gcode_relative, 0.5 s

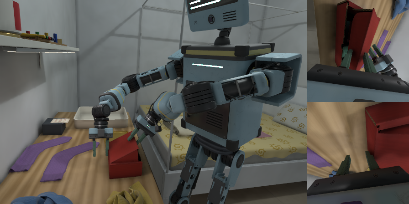R 510 -225 52, 16 44 -88, -94 34 -1, 45. L 371 -161 118, 57 -22 -79, 74 -28 61, 34. Base. Camera 796 560 523, -57 -78 -24, -82 57 7

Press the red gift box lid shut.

T1 G91 G1 X0.0 Y0.0 Z0.0 A0.0 B0.0 C0.0 S46.2
T2 G91 G1 X-3.1 Y2.5 Z-8.3 A3.3 B8.9 C0.1 S31.8
